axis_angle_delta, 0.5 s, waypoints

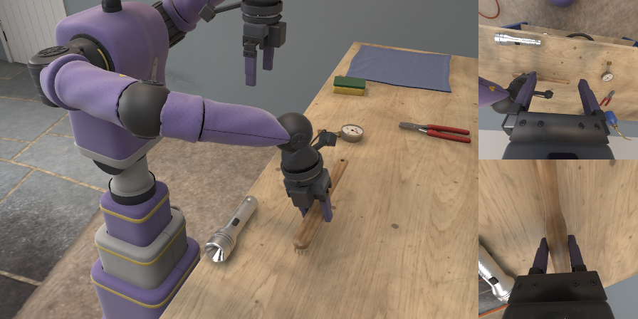R 515 -90 61, 28 13 -95, 96 -4 28, 30. L 358 8 267, -1 -1 -100, 0 100 -1, 68. Camera 627 -645 567, -35 74 -58, 90 43 -1

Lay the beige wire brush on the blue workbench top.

right position: -7.3 -7.2 -0.7; rotation: 0.02 0.82 0.57 3.7; gripper: 0.0
left position: -0.1 -0.1 0.0
